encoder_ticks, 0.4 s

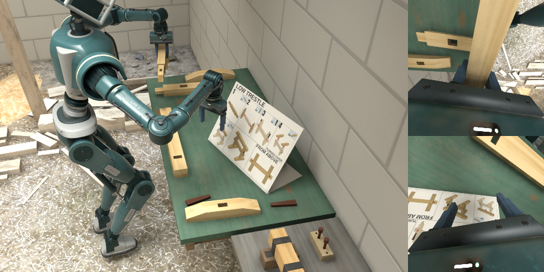R joints 49 60 -41 102 74 -106 1, 442 -358 188, -1 0 -100, -50 86 1, 90. L joints 76 51 -70 111 85 -102 127, 429 224 228, 0 0 -100, -94 35 1, 36. Torso joints 404. Base. Camera -146 -1643 1220, 31 73 -61, 92 -40 0
2605,2735,1586,3208,2887,846,2057,90,2915,2633,1255,3308,3019,886,3491,36,404,0,0,2048

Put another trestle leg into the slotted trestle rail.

2603,2737,1588,3210,2888,849,2056,90,2919,2631,1255,3311,3018,881,3496,0,404,5,59,2098
